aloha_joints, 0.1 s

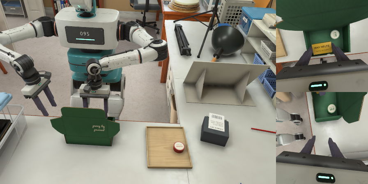R joints 93 40 -91 100 98 -80 -16, 467 -123 121, 0 21 -98, 97 -25 -6, 56. L joints 98 31 -100 102 86 -80 73, 487 110 107, 17 1 -98, 2 -100 0, 79. Torso joints 322. Base. Camera 1235 323 871, -78 -2 -62, -5 100 4
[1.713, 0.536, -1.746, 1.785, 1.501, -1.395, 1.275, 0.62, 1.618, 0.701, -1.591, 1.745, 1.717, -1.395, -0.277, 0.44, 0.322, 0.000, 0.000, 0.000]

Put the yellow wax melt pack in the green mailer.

[1.690, 0.468, -1.745, 1.758, 1.480, -1.382, 1.316, 0.57, 1.618, 0.701, -1.591, 1.746, 1.717, -1.395, -0.275, 0.44, 0.322, 0.000, 0.000, 0.000]
